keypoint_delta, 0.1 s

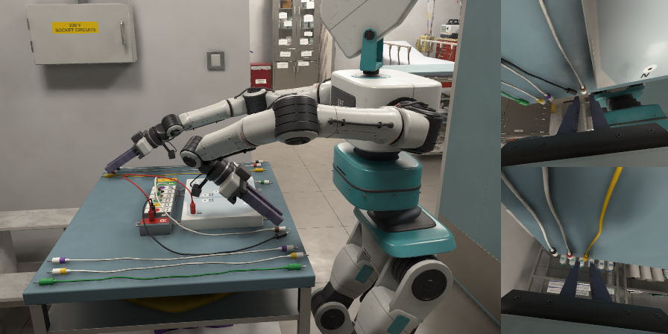R -484 486 1443, -84 53 -6, 7 0 -100, 23. L 58 480 1020, 75 67 -1, 1 0 100, 23. Base. Camera 523, 0 32 95, 100 2 0

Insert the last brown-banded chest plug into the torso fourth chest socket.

R500500499500499501500500501 L500500500 B500500500
